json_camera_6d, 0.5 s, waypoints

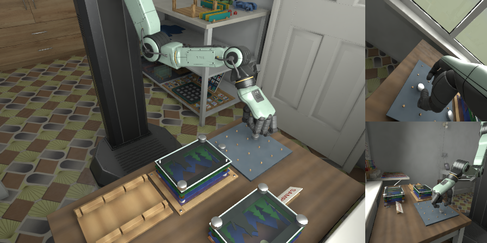R 255 33 846, -2 79 61, 55 52 -65, 18, tips 22 30 128, 23 82 130, 8 52 89, -13 49 79. Base. Camera 1304, 1 -79 -61
{"arm": {"position": [0.255, 0.033, 0.846], "rotation": [0.832, -0.327, 0.447, 0.554, 0.518, -0.652], "gripper": 0.018, "thumb": [0.022, 0.030, 0.128], "index": [0.023, 0.082, 0.130], "middle": [0.008, 0.052, 0.089], "ring": [-0.013, 0.049, 0.079]}, "base": [0.000, 0.000, 0.000]}

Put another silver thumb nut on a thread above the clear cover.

{"arm": {"position": [0.259, 0.036, 0.849], "rotation": [0.812, -0.355, 0.463, 0.583, 0.497, -0.643], "gripper": 0.018, "thumb": [0.022, 0.030, 0.128], "index": [0.023, 0.082, 0.130], "middle": [0.008, 0.052, 0.089], "ring": [-0.013, 0.049, 0.079]}, "base": [0.000, 0.000, 0.000]}
